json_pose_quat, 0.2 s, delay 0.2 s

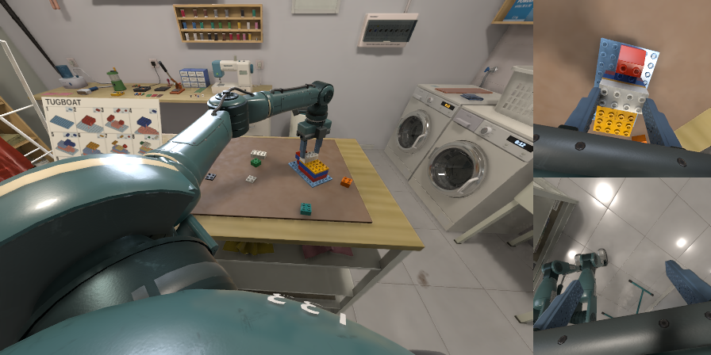R 301 -413 229, 0 0 -100, 0 -100 0, 110. L 605 345 91, 0 -1 -100, 95 -30 0, 57. Base. Head 45 41. Camera 89 60 462, 53 53 -66, 71 -71 0
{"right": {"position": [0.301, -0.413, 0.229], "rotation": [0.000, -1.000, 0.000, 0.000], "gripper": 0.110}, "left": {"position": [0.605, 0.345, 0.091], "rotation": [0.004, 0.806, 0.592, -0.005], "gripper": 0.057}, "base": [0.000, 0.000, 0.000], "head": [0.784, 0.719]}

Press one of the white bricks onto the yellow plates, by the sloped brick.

{"left": {"position": [0.605, 0.344, 0.090], "gripper": 0.072}}
